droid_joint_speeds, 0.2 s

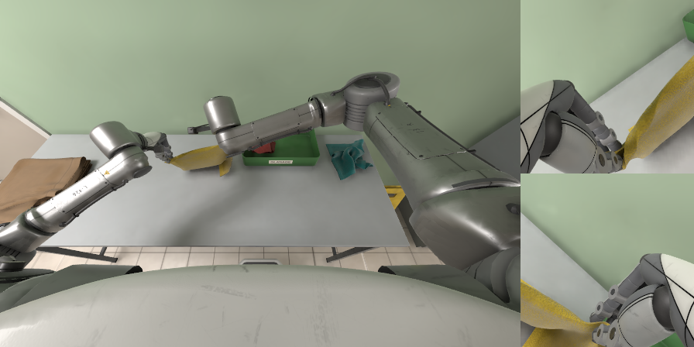R joints 80 20 -88 107 39 -82 100, 585 133 1004, 0 0 -100, 99 17 1, 0, tips 17 39 135, 27 54 136, 7 57 136, -11 51 132. L joints 10 59 -25 131 29 -78 53, 537 356 965, -1 1 -100, -100 -4 1, 2, tips 16 -38 135, 24 -55 136, 6 -58 135, -12 -51 132. Torso joints 809. Base. Head 0 57. Camera 125 3 1494, 54 0 -84, 0 -100 0

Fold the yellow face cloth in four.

[0.17, -0.04, 0.15, -0.19, 0.26, -0.02, -0.10, 1.00, 0.000, 0.000, 0.000, 0.000, 0.000, 0.000, 0.000, 0.000, 0.000, 0.000, 0.000, 0.000, 0.28, 0.15, 0.14, -0.23, 0.45, 0.10, -0.26, 1.00, 0.000, 0.000, 0.000, 0.000, 0.000, 0.000, 0.000, 0.000, 0.000, 0.000, 0.000, 0.000, -0.002, 0.000, 0.000, 0.00, 0.00, 0.00]
